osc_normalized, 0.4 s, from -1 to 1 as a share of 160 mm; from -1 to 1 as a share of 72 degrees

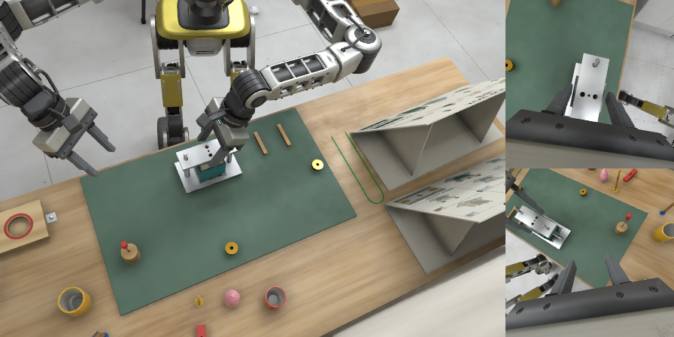R 527 -249 191, 26 46 -85, 87 -50 0, 52. L 476 -27 113, 12 -41 -90, -96 -29 1, 62. Base. Camera 949 -64 959, -44 14 -89, 12 99 10

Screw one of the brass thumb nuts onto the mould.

[0.129, 0.225, -0.108, 0.008, -0.007, -0.079, 0.06, -0.048, 0.138, 0.152, -0.006, 0.001, 0.071, -0.12, 0.000, 0.000, 0.000]
